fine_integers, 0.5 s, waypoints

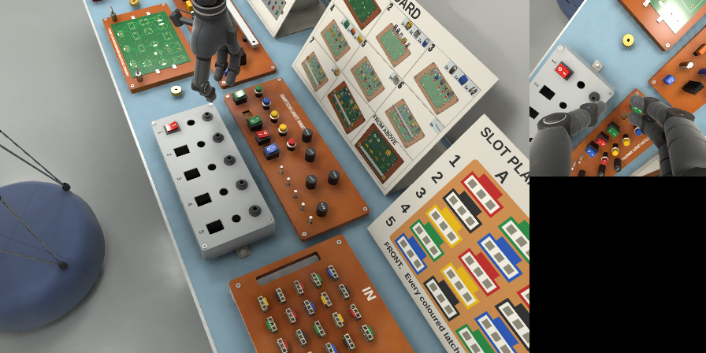R 672 -412 101, -1 0 -100, 84 55 -1, 36, tips 0 -31 177, 15 28 178, -15 28 178. Base. Camera 393 -1055 779, 30 48 -83, 85 -52 1
67188,-41229,10132,-14909,-27565,38,3648,0,-3056,17695,1517,2849,17833,-1517,2836,17816,0,0,0

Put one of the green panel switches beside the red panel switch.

72380,-40799,8607,-23395,-20977,-50,3642,0,-3109,17672,1517,2837,17838,-1517,2823,17821,1,-6,0
